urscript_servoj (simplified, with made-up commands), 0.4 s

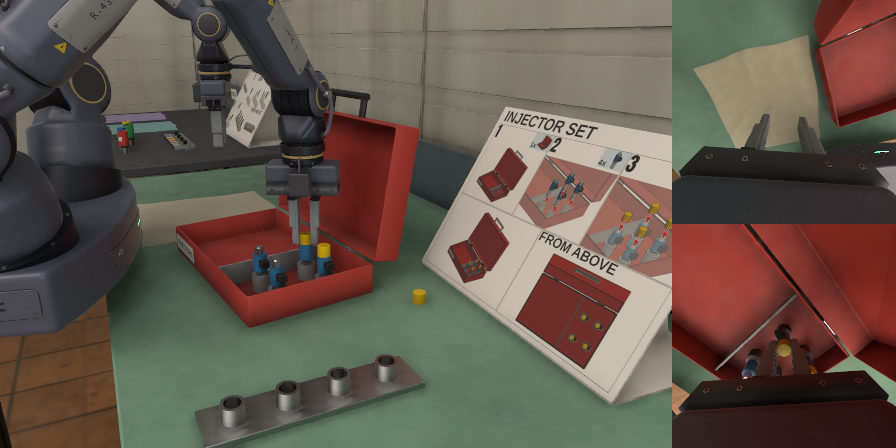R joints -16 52 11 98 -39 46 -19, 448 -19 78, 0 0 -100, 96 -27 0, 18. L joints 50 4 37 126 -30 50 1, 310 310 182, -1 0 -100, -9 -100 0, 40. Torso joints 568. Base. Camera 364 -840 382, 15 93 -33, 99 -17 -1
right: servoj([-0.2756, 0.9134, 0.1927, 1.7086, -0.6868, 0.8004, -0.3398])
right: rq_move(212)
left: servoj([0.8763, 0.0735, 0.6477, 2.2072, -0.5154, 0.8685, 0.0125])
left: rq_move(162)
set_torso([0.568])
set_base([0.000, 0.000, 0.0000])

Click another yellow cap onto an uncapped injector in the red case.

right: servoj([-0.2784, 0.9105, 0.1930, 1.7100, -0.6844, 0.8027, -0.3386])
right: rq_move(171)
left: servoj([0.8771, 0.0687, 0.6484, 2.2064, -0.5101, 0.8714, 0.0077])
